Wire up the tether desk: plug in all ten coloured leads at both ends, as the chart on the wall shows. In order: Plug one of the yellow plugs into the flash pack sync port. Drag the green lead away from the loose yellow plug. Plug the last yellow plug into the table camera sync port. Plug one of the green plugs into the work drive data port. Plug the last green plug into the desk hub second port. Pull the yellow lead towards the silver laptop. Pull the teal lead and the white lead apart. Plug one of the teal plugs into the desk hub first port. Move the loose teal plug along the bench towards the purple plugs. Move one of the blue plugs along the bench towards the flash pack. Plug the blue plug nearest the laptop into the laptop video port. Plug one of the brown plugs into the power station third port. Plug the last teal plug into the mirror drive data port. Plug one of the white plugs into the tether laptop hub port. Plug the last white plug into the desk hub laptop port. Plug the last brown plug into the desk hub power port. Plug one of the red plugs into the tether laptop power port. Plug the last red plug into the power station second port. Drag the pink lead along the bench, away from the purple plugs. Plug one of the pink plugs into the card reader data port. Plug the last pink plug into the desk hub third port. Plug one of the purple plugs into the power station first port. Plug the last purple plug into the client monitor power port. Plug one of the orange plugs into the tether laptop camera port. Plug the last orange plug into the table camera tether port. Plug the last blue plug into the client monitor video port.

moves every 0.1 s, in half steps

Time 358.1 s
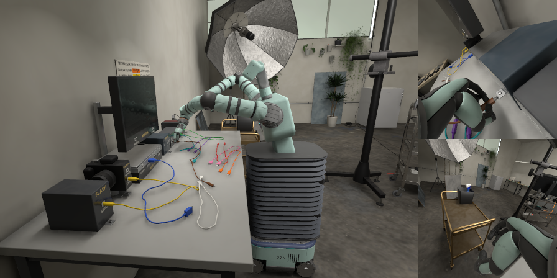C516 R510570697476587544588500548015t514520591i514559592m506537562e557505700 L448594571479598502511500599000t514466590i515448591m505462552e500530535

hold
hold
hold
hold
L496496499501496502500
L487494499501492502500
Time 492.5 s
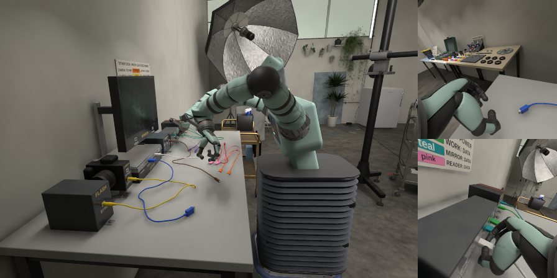C516 R444595597449586508512498599003t513528590i515550592m505538552e521523599 L495570430468587462424500565012t514478590i514443592m505463562e540505418

R502498501t500498500i500502500
R506496500t500497500i500502500
R508492500t500497500i500502500
R516484500t500496500i499505499m500499504
R528472497500498500500t501498500m500499505
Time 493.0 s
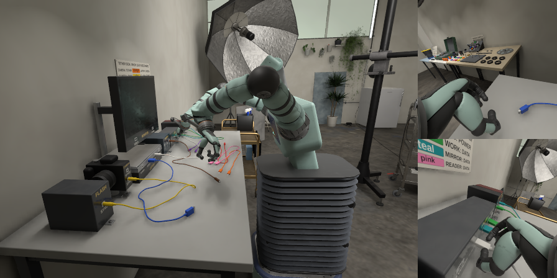C516 R446593596449585508512498599010t513524590i515554591m505538554e522521600 L495570430468587462424500565012t514478590i514443592m505463562e540505418

R548456487500492500500i500502500m500500505
R566448474500486500500m500500505
R562460461500476500500t501500500m500500504
R551478451499468498500m500499504
R540490448498466499500
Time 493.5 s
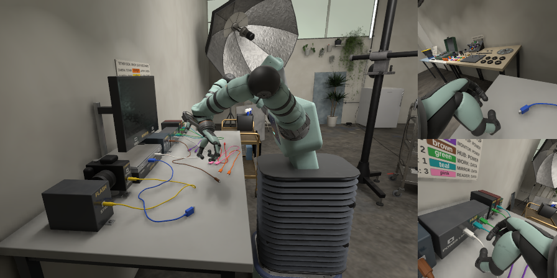C516 R460584586448585497490498599010t514523590i515556592m505537561e531508605 L495570430468587462424500565012t514478590i514443592m505463562e540505418

R535496445498466501500
R535498445500464500500
R535496445500464500500
R535496445498466501500
R533498446498464501500
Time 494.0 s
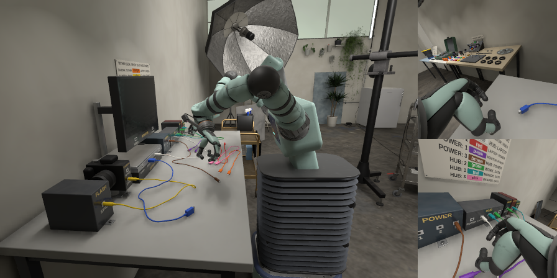C516 R469584569451585479457498590010t514523590i515556592m505536562e534504606 L495570430468587462424500565012t514478590i514443592m505463562e540505418

R533498446498464501500
R533498446498464501500
R533498446498464501500
R533498446498464499500
R533496446498464499500
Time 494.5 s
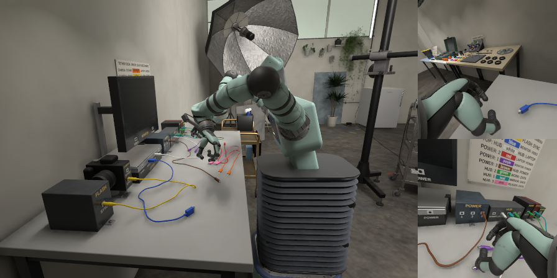C516 R478584553461584463429498570010t514523590i515555592m505536562e534503607 L495570430468587462424500565012t514478590i514443592m505463562e540505418

R533498446498466501500
R533498446498466501500
R531498446498464501500
R531496446498464501500
R533498446498464499500
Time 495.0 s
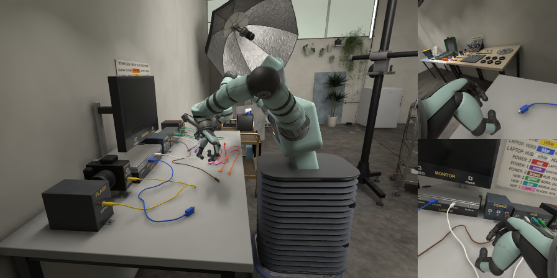C516 R487584536475584451410498543010t514523590i515555592m505536562e533504605 L495570430468587462424500565012t514478590i514443592m505463562e540505418

R532498444498464499500
R531498444498464501500
R531496444498464501500e491508488
R531496444498464499500e490508486
R531498444498464499500e488510487
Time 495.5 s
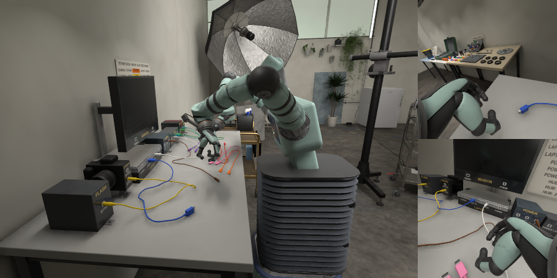C516 R496584520494583445400499510010t514523590i515555592m505536562e531506602 L495570430468587462424500565012t514478590i514443592m505463562e540505418

R533498446498464501500e488512485
R532498444498464499500e487512483
R530496442498464499500e488510478
R531496444498464499500e489508474
R531496444498464499500e488512470
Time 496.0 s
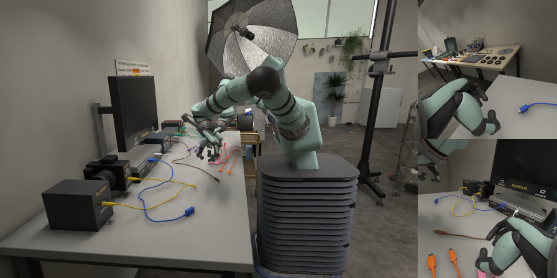C516 R505584503514583446403500475010t514523590i515555592m505536562e528507595 L495570430468587462424500565012t514478590i514443592m505463562e540505418

R532496442498466499500e489510466
R531498444498466501500e491508459
R526498451498472501500e494504462
R521496463498482499500e496504468
R514496482e497504482
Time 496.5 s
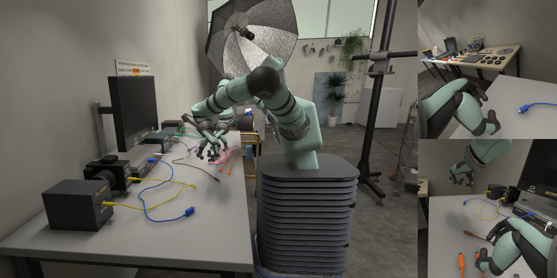C516 R512584490528582450412500452010t514523590i515555592m505536562e526508585 L495570430468587462424500565012t514478590i514443592m505463562e540505418

R505496497498498501500
R502498501
hold
hold
B506507500
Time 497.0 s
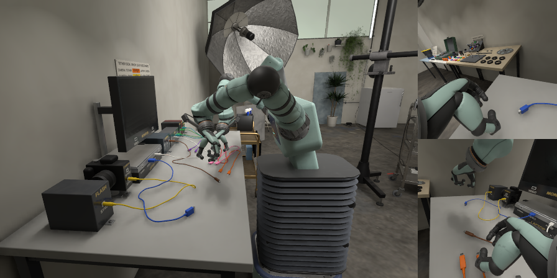C516 R512584490528582450412500452010t514523590i515555592m505536562e526508585 L495570430468587462424500565012t514478590i514443592m505463562e540505418

B517518500
B524527500
B526529500
B522524499
B512513500
